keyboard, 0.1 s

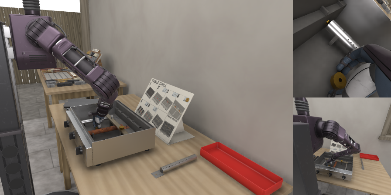R -264 524 1043, 0 100 0, -53 0 85, 36, tips 12 15 104, 20 63 105, 6 64 105, -8 34 50, -19 34 46. Base. Camera 537, 1 31 95, 100 -3 0

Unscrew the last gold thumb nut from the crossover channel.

> r15 x1
